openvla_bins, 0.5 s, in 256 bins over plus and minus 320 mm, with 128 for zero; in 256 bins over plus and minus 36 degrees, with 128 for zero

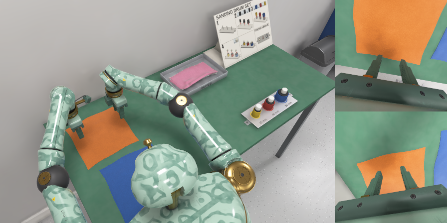R -217 2 1128, -1 65 76, 57 63 -53, 45. L -373 83 1058, 1 64 77, 57 63 -53, 45. Base. Camera 958, 0 -65 -76

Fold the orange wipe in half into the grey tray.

128 128 128 128 128 128 105 128 128 128 128 128 128 103 128 131 128
